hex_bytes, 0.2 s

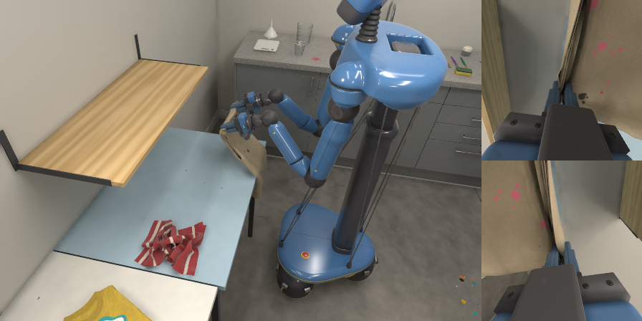R -14 863 1498, -90 41 14, -40 -91 6, 13. L -53 864 1315, -87 41 27, 39 91 -12, 12. Base. Camera 1851, 2 62 78, 100 -2 0

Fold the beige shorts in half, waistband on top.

800800800800800800FFF8007FF7FA800800800EF495C7F67FF
